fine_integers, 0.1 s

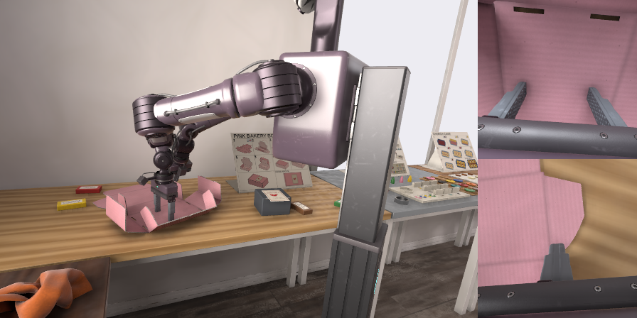R 673 -44 855, 39 -8 -92, -20 -98 0, 0. L 535 130 815, 0 0 -100, 98 -19 0, 85. Base. Camera -202 769 1261, 53 -81 -23, -83 -56 6
67336,-4436,85460,30184,-3041,6309,0,53493,12962,81480,-24210,-20005,-30,8477,0,0,0

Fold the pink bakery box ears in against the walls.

67378,-4391,84929,30186,-3051,6359,32,53386,13053,80314,-24239,-19965,-24,8489,13,-7,0
